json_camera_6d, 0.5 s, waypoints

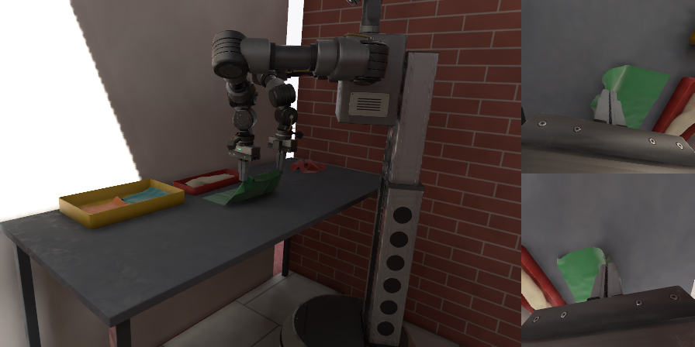R 77 -23 1450, -10 97 24, 76 23 -61, 2. L -61 13 1288, -4 95 30, -76 -23 61, 1. Base. Camera 448, 4 -97 -25
{"right": {"position": [0.077, -0.023, 1.450], "rotation": [0.640, -0.126, 0.758, 0.763, 0.229, -0.605], "gripper": 0.002}, "left": {"position": [-0.061, 0.013, 1.288], "rotation": [-0.648, 0.201, -0.735, -0.761, -0.227, 0.608], "gripper": 0.001}, "base": [0.000, 0.000, 0.000]}

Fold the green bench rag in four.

{"right": {"position": [0.108, 0.032, 1.436], "rotation": [0.638, -0.125, 0.760, 0.759, 0.266, -0.594], "gripper": 0.000}, "left": {"position": [-0.031, 0.068, 1.275], "rotation": [-0.649, 0.199, -0.734, -0.757, -0.264, 0.598], "gripper": 0.000}, "base": [0.000, 0.000, 0.000]}
